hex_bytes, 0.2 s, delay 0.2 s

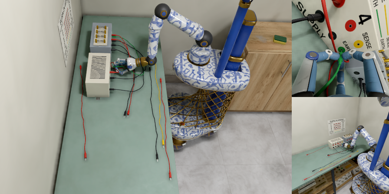R -109 1354 1411, -96 28 -4, -18 -48 86, 7, tips 0 -11 132, 11 6 132, -9 6 132. Base. Camera 1397, 6 76 65, 100 -7 0

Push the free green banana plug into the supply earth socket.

8027FD852800800800FFF8008008008008008008008008007FB7FF801
